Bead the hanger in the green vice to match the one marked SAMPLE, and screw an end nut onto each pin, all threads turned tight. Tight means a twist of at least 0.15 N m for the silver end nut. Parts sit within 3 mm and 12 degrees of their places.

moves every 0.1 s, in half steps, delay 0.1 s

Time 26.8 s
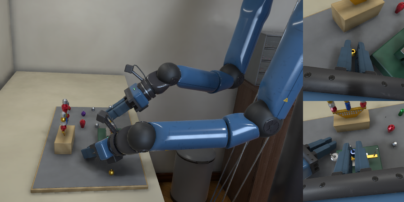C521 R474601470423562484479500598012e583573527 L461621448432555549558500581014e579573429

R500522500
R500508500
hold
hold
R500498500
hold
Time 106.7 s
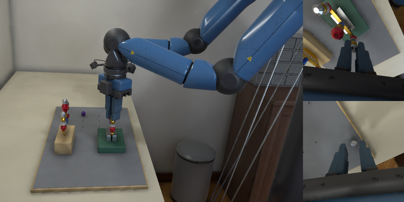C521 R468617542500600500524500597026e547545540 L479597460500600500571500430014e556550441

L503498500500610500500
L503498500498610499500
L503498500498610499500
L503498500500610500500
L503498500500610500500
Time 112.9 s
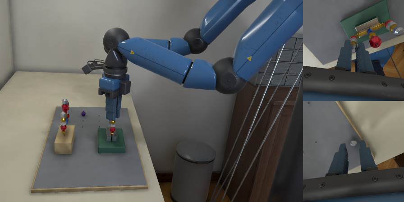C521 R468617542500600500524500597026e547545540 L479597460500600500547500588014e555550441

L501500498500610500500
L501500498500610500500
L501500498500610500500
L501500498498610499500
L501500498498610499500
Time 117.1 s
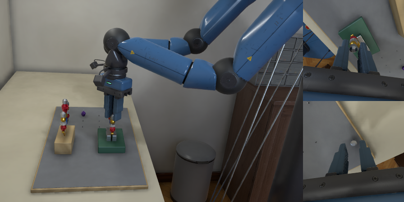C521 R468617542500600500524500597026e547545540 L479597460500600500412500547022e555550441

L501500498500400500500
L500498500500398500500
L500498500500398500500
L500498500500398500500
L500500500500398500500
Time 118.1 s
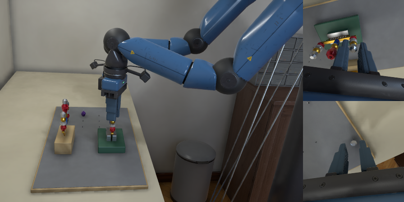C521 R468617542500600500524500597026e547545540 L479597460500600500488500401022e555550441

L500500500500398500500
L501500498500398500500
L501500498500400500500
L500500500500404500478
L500500500500438500500
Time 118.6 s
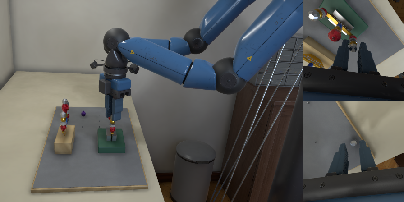C521 R468617542500600500524500597026e547545540 L479597460500600500575500434022e555550441

L500498500500474500500
hold
hold
hold
hold
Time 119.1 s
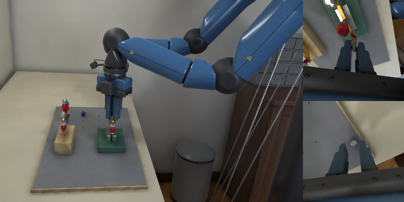C521 R468617542500600500524500597026e547545540 L479597460501600500591499458014e555550441

hold
L502500501502544501500
L502500501502588501500
L502500501500602500500
L502500501500604500500
L503500500500604500500
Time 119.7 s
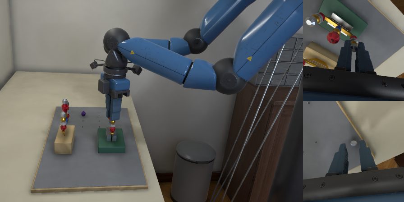C521 R468617542500600500524500597026e547545540 L479597460500600500549500413014e555550441

L503500500500604500500
L503500500498604499500
L503500500498606499500
L503500500500604500500
L503500500500604500500
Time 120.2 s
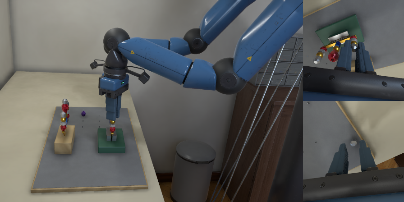C521 R468617542500600500524500597026e547545540 L479597460500600500454500411014e555550441

L501500498500604500500
L500500500500606500500
L500498500500606500500
L500498500500606500500
L502498501500604500500
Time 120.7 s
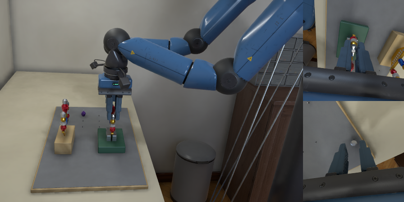C521 R468617542500600500524500597026e547545540 L479597460500600500401500490014e556550441

L502498501500604500500
L502498501500606500500
L500500500500606500500
L501500498499606502500
L501500498499598502500
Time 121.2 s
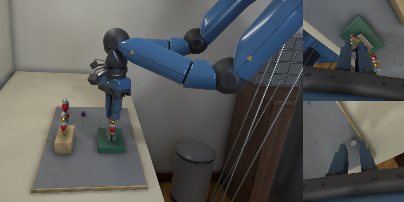C521 R468617542500600500524500597026e547545540 L479597460500600500437500578015e555550441

L500500500500560500500
L500500500500522500500
hold
hold
L500498500500536500500
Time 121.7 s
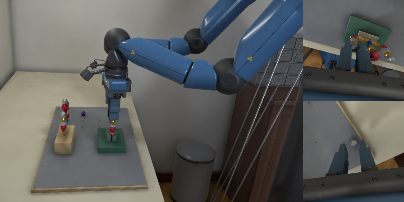C521 R468617542500600500524500597026e547545540 L479597460500600500470500595014e556550441

L500500500500564500500
L500500500500548500500
hold
hold
hold
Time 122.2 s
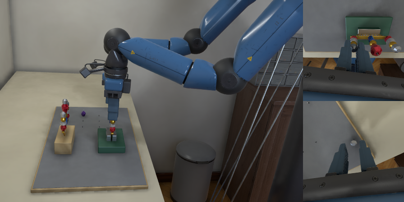C521 R468617542500600500524500597026e547545540 L479597460500600500501500600014e556550441

R500514500 L500498500500500500510
R502530501 L500498500500500500509
R502532501
R500528500
R500516500
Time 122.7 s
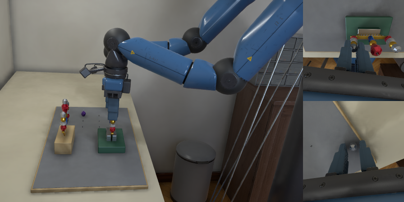C521 R468622542500600500524500597026e546545540 L479597460500600500501500600014e556550441

hold
hold
R500500500500500500474
L503500500
R500500500
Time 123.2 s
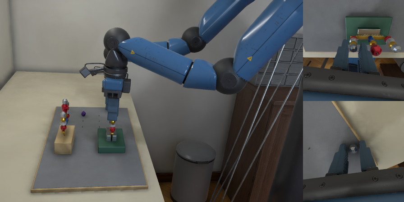C521 R468624542500600500524500597026e545544540 L479597460500600500501500600023e555550441

hold
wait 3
R500500500
hold
hold
R500484500 L500482500
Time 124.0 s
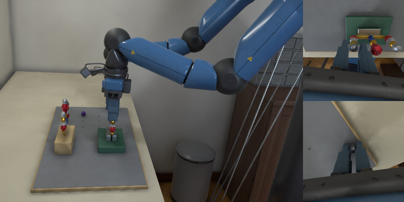C521 R468624542500600500524500597014e545544540 L479597460500600500501500600023e556550441

R501468496 L501466498
R506452475500494500500 L511458488501498513500
R511442449500488500500 L523462477500496524500
R516442428501484498500 L534474470499496533500
R518446415501482498500 L537486465499496536500
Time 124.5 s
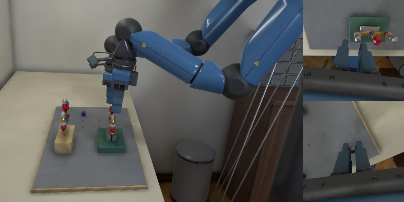C521 R469613535500600500518500598014e549547538 L482588457487599500499500600023e561553440

R517452409500480500500 L537492465499494536500
R517454409500480500500 L536492467498494538500
R516454411498480499500 L536492467497494539500
R516454411498480499500 L537490465498494538540
R516454408500480500500 L537490465498496538540
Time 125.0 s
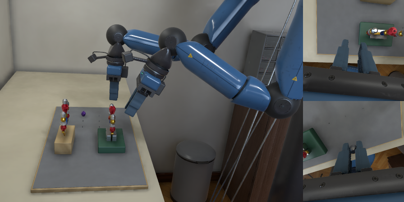C521 R474600511500600500499500600014e552548529 L492585448454589497494500600023e589561433

R517456407500480500500 L537488465498496538540
R518462405498478499500 L537488465496494537540
R518468405498478499500 L535488468495494535540
R517474407500480500500 L526492477498496528536
R517480414500482500500 L518494485499498519500
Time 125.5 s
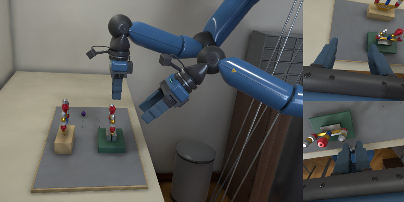C521 R479589485500600500479500598014e551545518 L502582439427568492489500599063e618559426

R512486435498486499500 L507498493
R506492460498490499500 L501500498
R502496480 L500500500
hold
hold
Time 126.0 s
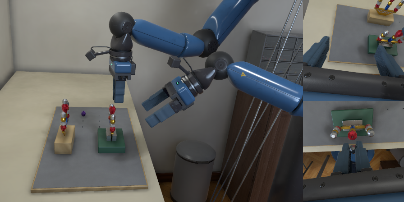C521 R481587472500600500470500595014e549542511 L503582437424564491489500599094e625557424

hold
R488502496
R477506494
R479508495
R490512497
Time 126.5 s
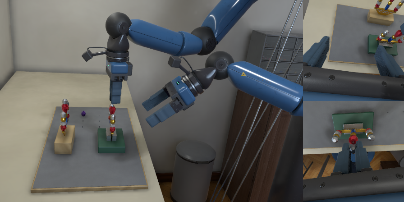C521 R478588471500600500470500595014e547540510 L503581437424564491489500599094e625557425

R497510500
R502508501
R502508501
R500506500
R500504500
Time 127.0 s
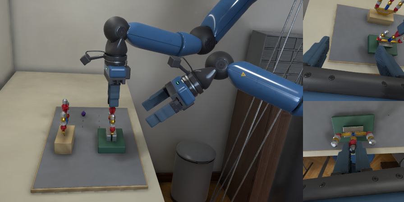C521 R477590471500600500470500595014e547539510 L503581437424564491489500599094e625557425

hold
hold
R500502500500546500500
R500502500500592500500
R500502500500608500500
R500502500500610500500
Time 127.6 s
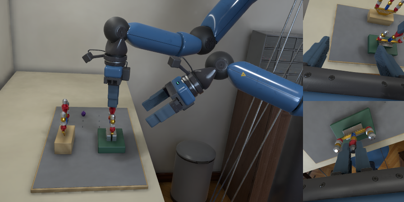C521 R477590471500600500513500599014e547539510 L503582437424564491489500599094e625557425

R499502502500612500500
R499502502501612498500
R500502503501612498500
R500502503500610500500
R500502503500610500500
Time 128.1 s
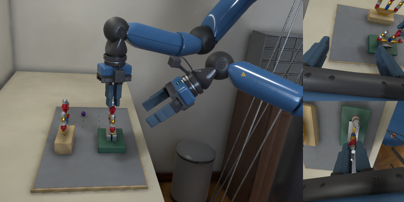C521 R477590470500600500593500538014e546539509 L503582437424564491489500599094e625557425

R500502503501610498500
R500502503501610498500
R502502501501610498500
R502502501500610500500
R503502502500610500500
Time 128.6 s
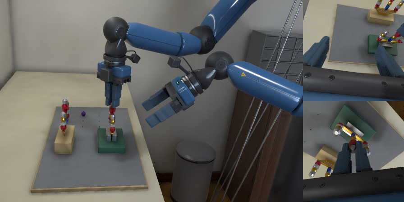C521 R477590470500600500579500439014e546539509 L503582437424564491489500599094e625557425

R503502502501610498500
R503502502501610498500
R503502502500610500500
R503502502500610500500
R503502500501610498500
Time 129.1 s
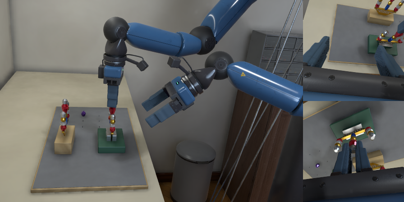C521 R477590471499600500487500401014e547539510 L503582437424564491489500599094e625557425

R503502500501610498500
R503502500500610500500
R503502500500610500500
R503502500500610500500
R503502500500610500500
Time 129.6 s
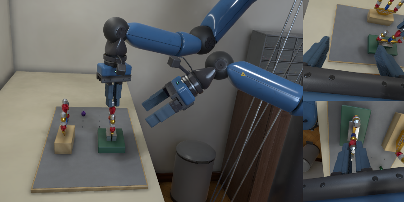C521 R477590471500600500408500461014e546539509 L503582437424564491489500599094e625557425

R503502500500610500500
R501502498500610500510
R501500498500610500508
R501500498500602500500
R500500500500564500500
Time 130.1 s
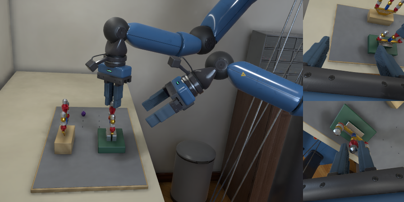C521 R477591471500600500420500560024e546539509 L503582437424564491489500599094e625557425

hold
hold
hold
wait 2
R500500500500454500500
R500500500500408500500
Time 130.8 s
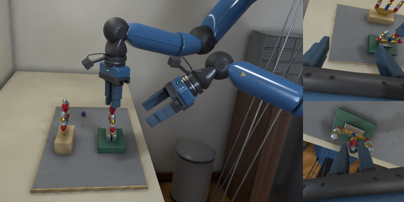C521 R477591471500600500432500573022e546539509 L503582437424564491489500599094e625557425

R500500500500392500500
R500498500500392500500
R500498500500392500500
R500500500498390499500
R500500500498390499500
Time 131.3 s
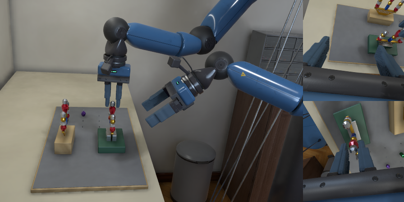C521 R477591471500600500401500487022e546539509 L503582437424564491489500599094e625557425

R500500500500390500500
R500500500500390500500
R503500500500390500500
R500498500500392500500
R500500500500392500500
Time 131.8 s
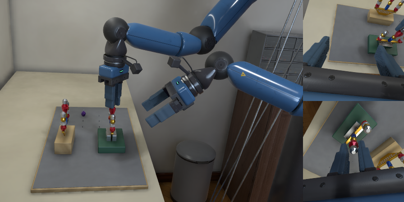C521 R477591471500600500462500408022e547539509 L503582437424564491489500599094e625557425

R500500500500390500500
R502500501500390500500
R500498500500390500500
R500498500500392500500
R500500500500392500500
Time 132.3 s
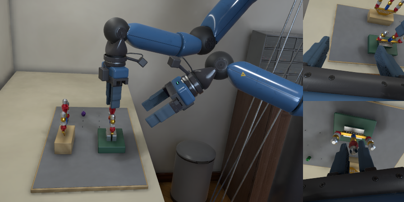C521 R477591471500600500560500420022e547539510 L503582437424564491489500599094e625557425

R500500500500390500500
R500500500500390500500
R500498500500390500500
R500498500500390500500
R500500500500392500500
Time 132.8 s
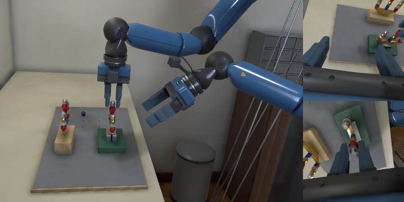C521 R477591471500600500599500511022e547539509 L503582437424564491489500599094e625557425

R502500501500390500500
R502500501500390500500
R500500500500390500500
R500500500500390500500
R500498500500392500500
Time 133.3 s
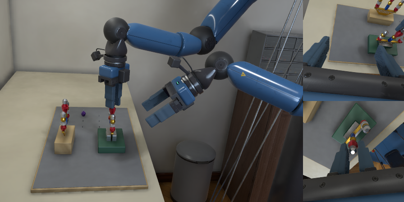C521 R477591471500600500540500592022e547539509 L503582437424564491489500599094e625557425

R500498500500398500478
R500500500500434500500
R500500500500472500500
hold
hold
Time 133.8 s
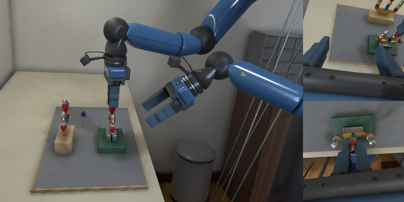C521 R477591471500600500470500595014e546539509 L503582437424564491489500599094e625557425

hold
hold
R500500500500546500500
R500500500500592500500
R500500500500608500500
R500498500500610500500
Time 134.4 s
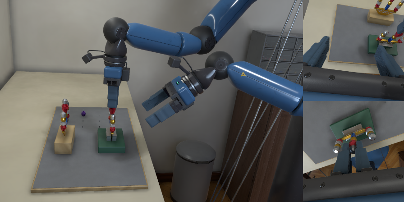C521 R477591471500600500513500599014e546539509 L503582437424564491489500599094e625557425

R502498501500610500500
R502498501500610500500
R502498501500610500500
R502498501502610501500
R502498501502610501500
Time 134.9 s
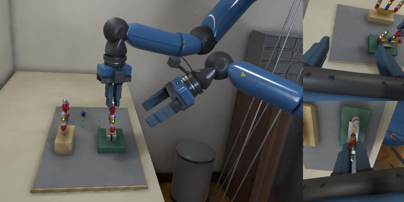C521 R477591470500600500593500538014e547539510 L503582437424564491489500599094e625557425

R502498501500610500500
R502498501500610500500
R502498501500610500500
R502498501500610500500
R502498501500610500500
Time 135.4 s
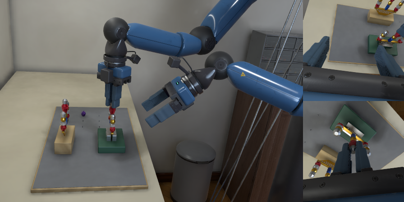C521 R477591471500600500579500439014e547539509 L503582437424564491489500599094e625557425

R502498501500610500500
R502498501500610500500
R502498501500610500500
R502498501500610500500
R502498501500610500500
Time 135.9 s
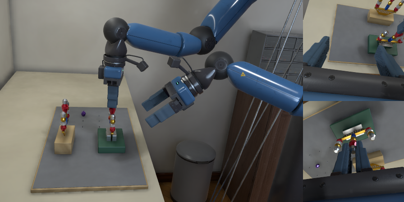C521 R477591471500600500487500401014e547539509 L503582437424564491489500599094e625557425

R502498501500610500500
R502498501500610500500
R502498501500610500500
R502498501500610500500
R502498501500612500500
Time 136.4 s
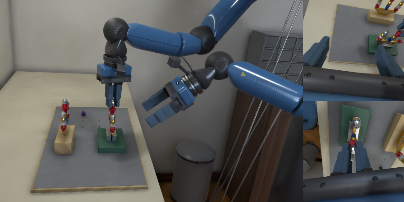C521 R477591471500600500408500461014e547539509 L503582437424564491489500599094e625557425

R502498501500610500500
R500498500500610500510
R500498500500610500508
R500498500500602500500
R500498500500564500500
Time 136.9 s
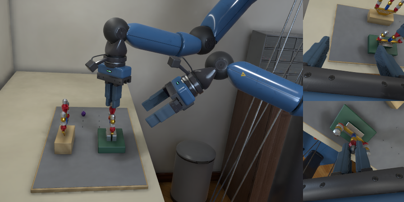C521 R477591471500600500420500560016e547539510 L503582437424564491489500599094e625557425

hold
hold
hold
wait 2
R502500501500454500500
R502500501500408500500
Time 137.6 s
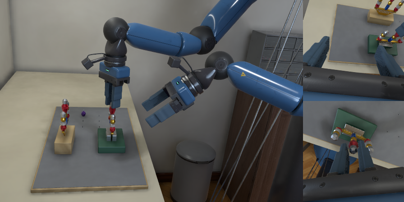C521 R477591471500600500432500573022e546539510 L503582437424564491489500599094e625557425

R500498500500392500500
R500498500500390500500
R500500500500390500500
R500500500500392500500
R500498500500392500500
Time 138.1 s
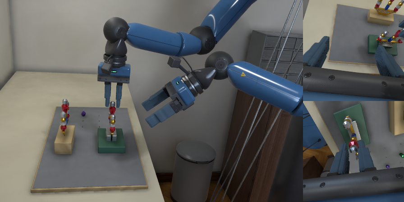C521 R477591471500600500401500486022e547539510 L503582437424564491489500599094e625557425

R501498498500390500500
R501500498500390500500
R500500500500390500500
R502500501500392500500
R502500501500390500500
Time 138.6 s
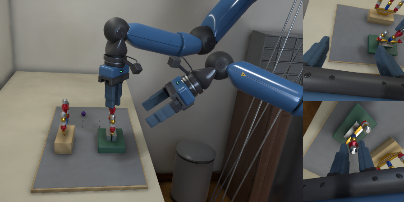C521 R477591471500600500462500408022e547539509 L503582437424564491489500599094e625557425

R500500500500390500500
R500498500500392500500
R500498500501392498500
R500500500501390498500
R500500500500390500500
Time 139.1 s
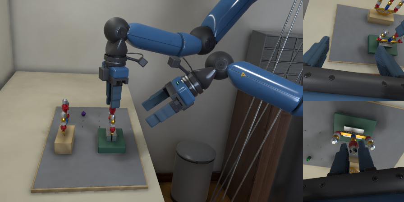C521 R477591471500600500560500420022e547539509 L503582437424564491489500599094e625557425

R500500500500390500500
R500500500500390500500
R500498500500390500500
R502500501500392500500
R500500500500392500500
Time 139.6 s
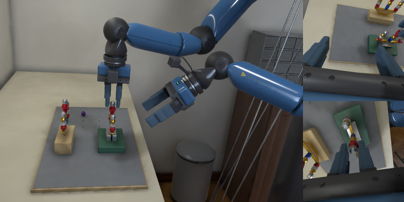C521 R477591471500600500599500512022e546539509 L503582437424564491489500599094e625557425

R500500500500390500500
R500498500500390500500
R500498500500390500500
R500500500500392500500
R500500500500390500500
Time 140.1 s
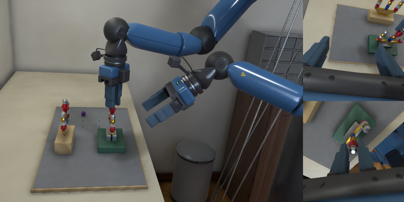C521 R477591471500600500541500591022e547539509 L503582437424564491489500599094e625557425

R500500500500398500478
R500498500500434500500
R502498501500472500500
hold
R500500500
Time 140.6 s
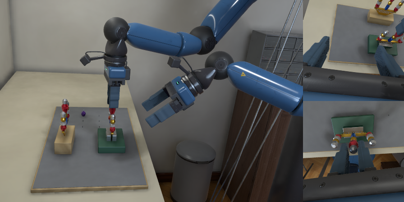C521 R477591471500600500470500595015e547539509 L503582437424564491489500599094e625557425

hold
hold
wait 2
R500500500500546500500
R500500500500592500500
R500500500500608500500
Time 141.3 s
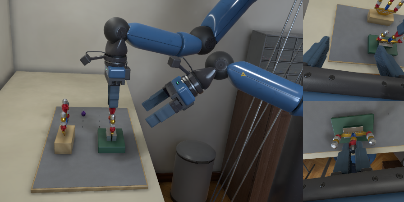C521 R477591471500600500483500599014e547539509 L503582437424564491489500599094e625557425

R500500500500610500500
R500500500500610500500
R500500500500610500500
R502500501500610500500
R500500503500610500500
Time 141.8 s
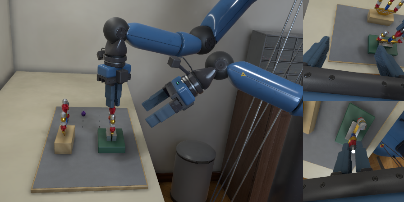C521 R477591470500600500576500565014e546539509 L503582437424564491489500599094e625557425

R500500503500610500500
R502500501500610500500
R502500501500610500500
R502500501500610500500
R502500501500610500500
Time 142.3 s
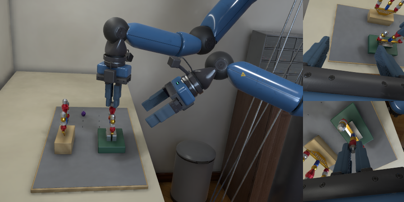C521 R477591470500600500594500467014e547539509 L503582437424564491489500599094e625557425

R502500501500610500500
R502500501501610498500
R502500501501610498500
R502500501500610500500
R502500501500612500500
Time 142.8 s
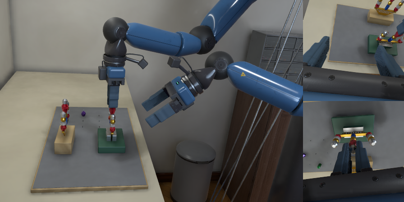C521 R477591471500600500519500402014e546539509 L503582437424564491489500599094e625557425

R502500501500610500500
R503500500500608500500
R503500500500610500500
R503500500500610500500
R503500500500610500500
